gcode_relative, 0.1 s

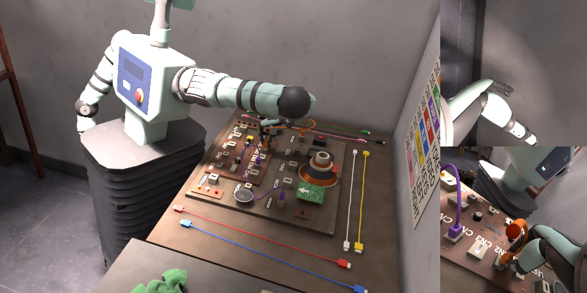R 301 -311 869, -13 -5 -99, -37 93 1, 3, tips 5 26 104, 14 44 106, 5 38 53. L 52 304 589, 94 1 35, -27 -61 74, 81, tips 13 10 103, 18 -89 104, 3 -90 105. Base. Camera -553 -1070 1613, 53 63 -56, 78 -62 4

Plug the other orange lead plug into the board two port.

T1 G91 G1 X0.6 Y-0.4 Z-1.5 A1.9 B0.4 C-0.2 S0.0
